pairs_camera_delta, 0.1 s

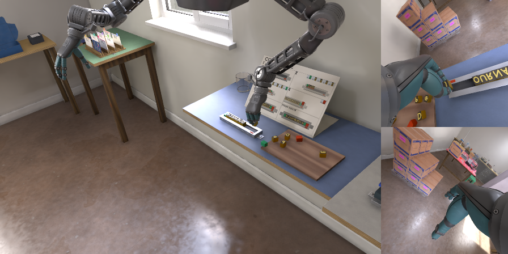R -477 -231 1277, 13 82 56, -68 49 -54, 96, tips 15 -12 123, 21 106 124, 4 106 125, -13 107 122. L 299 -30 1435, 23 73 64, 61 -62 49, 10, tips 15 -29 124, 15 -63 126, 7 -45 63, -10 -44 55. Base. Camera 891, -14 -82 -56

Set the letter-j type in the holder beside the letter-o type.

R: position x=+0 y=+0 z=+0 | L: position x=-25 y=-11 z=+35 rotation rx=+2.4 ry=+9.0 rz=+5.4 grip=-10 thumb thumb_x=+1 thumb_y=-15 thumb_z=-4 index index_x=+2 index_y=+15 index_z=-5 middle middle_x=+0 middle_y=+0 middle_z=+0 ring ring_x=+0 ring_y=+0 ring_z=+0
